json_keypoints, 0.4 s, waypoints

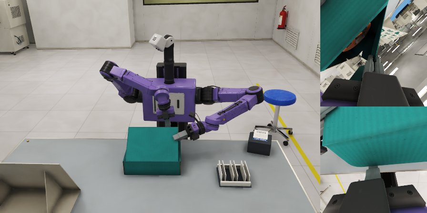R 358 26 937, 6 18 -98, 7 -98 -17, 0. L 484 74 951, 37 -89 -26, 57 0 82, 7. Base. Camera 1785 186 1744, -90 -13 -42, -13 99 -3
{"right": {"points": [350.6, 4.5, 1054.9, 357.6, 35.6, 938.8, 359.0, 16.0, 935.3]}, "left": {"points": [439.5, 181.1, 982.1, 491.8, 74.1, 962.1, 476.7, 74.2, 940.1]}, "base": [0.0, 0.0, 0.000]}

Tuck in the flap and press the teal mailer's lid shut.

{"right": {"points": [362.6, 5.2, 1018.2, 394.4, 37.7, 906.7, 395.9, 18.1, 903.2]}, "left": {"points": [434.8, 181.1, 973.4, 485.5, 73.8, 953.1, 474.8, 73.8, 936.1]}, "base": [0.2, 0.0, 0.000]}
